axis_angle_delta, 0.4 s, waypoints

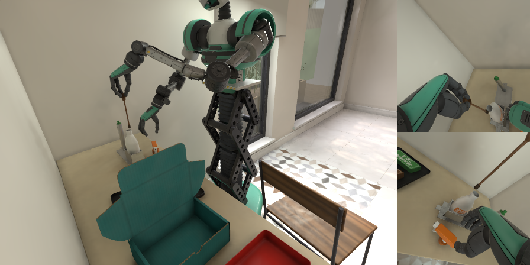R 440 -120 123, -1 0 -100, 98 -21 -1, 40, tips 15 19 125, 21 74 125, 4 74 126, -13 74 122, -28 77 110. L 544 -106 355, 8 -5 -100, -73 68 -9, 3, tips 15 -36 124, 22 -53 126, 4 -55 125, -12 -49 122, -27 -50 109. Base. Camera 847 852 571, -54 -73 -42, -78 62 -7

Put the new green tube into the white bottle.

right position: 2.0 -5.3 7.8; rotation: -0.06 -0.01 -1.00 6.8; gripper: 2.2; thumb: 0.0 1.3 -0.2; index: 0.0 -0.8 -0.1; middle: 0.0 -0.7 -0.1; ring: 0.0 -0.5 0.0; little: 0.0 -0.7 0.0
left position: -3.5 9.4 -0.5; rotation: 0.01 0.05 1.00 8.9; gripper: 0.0; thumb: 0.2 -1.2 -0.4; index: -0.1 0.8 -0.3; middle: 0.0 0.4 -0.2; ring: 0.0 0.0 0.0; little: 0.0 0.0 0.0
base: 0.0 0.0 0.0
